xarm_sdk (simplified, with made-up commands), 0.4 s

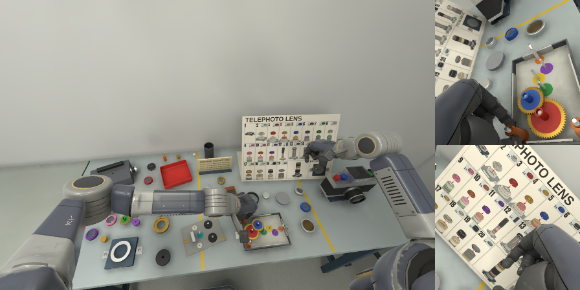R 481 -400 190, 0 0 -100, 99 17 0, 14, tips 15 26 124, 15 67 125, 7 43 74, -10 40 66, -22 39 60. L 369 -140 50, 0 0 -100, -40 92 0, 2, tips 16 -34 124, 17 -57 126, 7 -45 63, -10 -43 56, -22 -41 51. Base. Camera 115 -11 701, 70 -8 -71, -11 -99 0
right.set_servo_cartesian([481.4, -399.9, 190.4, 179.9, 0.0, 99.6])
right.set_gripper_position(123)
right.move_thumb(15.2, 26.2, 124.1)
right.move_index(15.4, 67.2, 125.1)
right.move_middle(6.5, 43.0, 74.1)
right.move_ring(-9.7, 39.9, 65.8)
right.move_little(-21.5, 38.6, 59.8)
left.set_servo_cartesian([369.0, -139.8, 50.3, 179.9, 0.2, -156.6])
left.set_gripper_position(19)
left.move_thumb(15.9, -33.7, 124.0)
left.move_index(16.6, -57.1, 125.5)
left.move_middle(6.8, -44.6, 63.3)
left.move_ring(-10.5, -43.0, 56.2)
left.move_little(-21.8, -41.5, 51.3)
base.move(0.0, 0.0, 0.0)

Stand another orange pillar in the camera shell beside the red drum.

right.set_servo_cartesian([481.3, -399.9, 190.5, 179.9, 0.0, 99.6])
right.set_gripper_position(122)
right.move_thumb(15.6, 26.9, 124.1)
right.move_index(15.5, 66.4, 125.0)
right.move_middle(6.5, 43.1, 73.7)
right.move_ring(-9.8, 39.9, 65.5)
right.move_little(-21.3, 38.5, 59.7)
left.set_servo_cartesian([369.2, -139.7, 44.5, 179.9, 0.2, -156.6])
left.set_gripper_position(0)
left.move_thumb(17.2, -44.0, 121.0)
left.move_index(18.0, -46.7, 121.9)
left.move_ring(-10.7, -43.3, 56.1)
left.move_little(-21.4, -41.5, 51.3)
base.move(0.1, -0.1, 0.0)
